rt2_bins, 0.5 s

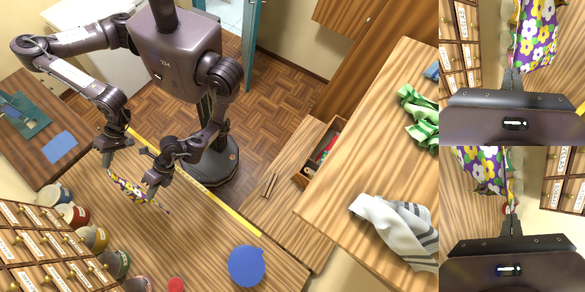R 510 -45 1150, 77 1 -64, 64 0 77, 2. L 511 179 1149, 76 -7 -64, -65 0 -76, 2. Base. Camera 481 486 1879, -33 -25 -91, -54 84 -4

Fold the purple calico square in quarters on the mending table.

0 127 124 126 104 126 98 244 127 130 129 129 127 126 255 128 128 128
